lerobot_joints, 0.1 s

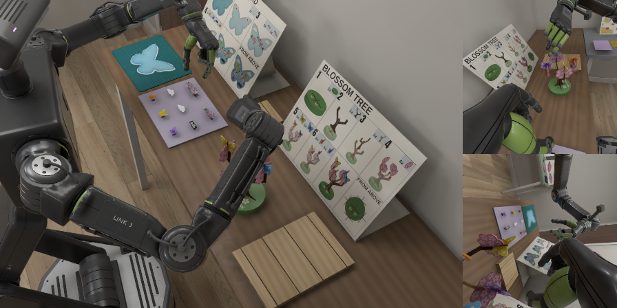R joints 73 44 -54 89 116 -71 -92, 533 -114 254, 49 40 -77, -50 86 13, 28, tips 15 17 124, 15 77 126, 7 44 74, -10 40 66, -22 39 59. L joints 67 43 -41 95 101 -87 8, 463 135 253, -37 -29 -88, -65 76 3, 29, tips 15 -17 124, 15 -77 126, 6 -43 74, -10 -40 66, -21 -39 59. Torso joints 444. Base. Camera 207 -916 1144, 21 62 -76, 94 -33 0
{"right_j1.pos": 72.8, "right_j2.pos": 44.2, "right_j3.pos": -53.8, "right_j4.pos": 89.1, "right_j5.pos": 115.6, "right_j6.pos": -70.8, "right_j7.pos": -91.7, "right_grip.pos": 30, "right_thumb_x.pos": 15.0, "right_thumb_y.pos": 16.9, "right_thumb_z.pos": 124.3, "right_index_x.pos": 14.6, "right_index_y.pos": 77.0, "right_index_z.pos": 125.5, "right_middle_x.pos": 6.6, "right_middle_y.pos": 43.7, "right_middle_z.pos": 74.4, "right_ring_x.pos": -9.9, "right_ring_y.pos": 40.4, "right_ring_z.pos": 65.8, "right_little_x.pos": -21.6, "right_little_y.pos": 39.3, "right_little_z.pos": 59.3, "left_j1.pos": 67.0, "left_j2.pos": 42.6, "left_j3.pos": -41.5, "left_j4.pos": 94.6, "left_j5.pos": 100.9, "left_j6.pos": -87.4, "left_j7.pos": 8.0, "left_grip.pos": 30, "left_thumb_x.pos": 15.2, "left_thumb_y.pos": -16.6, "left_thumb_z.pos": 124.3, "left_index_x.pos": 15.4, "left_index_y.pos": -77.1, "left_index_z.pos": 125.6, "left_middle_x.pos": 6.3, "left_middle_y.pos": -43.4, "left_middle_z.pos": 74.0, "left_ring_x.pos": -10.0, "left_ring_y.pos": -40.5, "left_ring_z.pos": 65.8, "left_little_x.pos": -21.5, "left_little_y.pos": -38.9, "left_little_z.pos": 59.4, "t1.pos": 443.6, "forward.pos": 0.0, "left.pos": 0.0, "turn_left.pos": 0.0}

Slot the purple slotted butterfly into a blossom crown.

{"right_j1.pos": 77.0, "right_j2.pos": 42.4, "right_j3.pos": -54.4, "right_j4.pos": 93.7, "right_j5.pos": 114.2, "right_j6.pos": -69.3, "right_j7.pos": -83.1, "right_grip.pos": 30, "right_thumb_x.pos": 14.7, "right_thumb_y.pos": 16.5, "right_thumb_z.pos": 124.1, "right_index_x.pos": 14.8, "right_index_y.pos": 77.9, "right_index_z.pos": 125.1, "right_middle_x.pos": 6.6, "right_middle_y.pos": 43.7, "right_middle_z.pos": 74.1, "right_ring_x.pos": -9.9, "right_ring_y.pos": 40.2, "right_ring_z.pos": 65.0, "right_little_x.pos": -21.6, "right_little_y.pos": 39.3, "right_little_z.pos": 59.2, "left_j1.pos": 67.1, "left_j2.pos": 42.6, "left_j3.pos": -41.5, "left_j4.pos": 94.5, "left_j5.pos": 100.9, "left_j6.pos": -87.5, "left_j7.pos": 8.1, "left_grip.pos": 30, "left_thumb_x.pos": 15.1, "left_thumb_y.pos": -16.6, "left_thumb_z.pos": 124.4, "left_index_x.pos": 15.3, "left_index_y.pos": -77.3, "left_index_z.pos": 125.5, "left_middle_x.pos": 6.3, "left_middle_y.pos": -43.4, "left_middle_z.pos": 73.9, "left_ring_x.pos": -10.1, "left_ring_y.pos": -40.4, "left_ring_z.pos": 65.8, "left_little_x.pos": -21.0, "left_little_y.pos": -39.0, "left_little_z.pos": 59.2, "t1.pos": 442.9, "forward.pos": 0.0, "left.pos": 0.0, "turn_left.pos": 0.0}
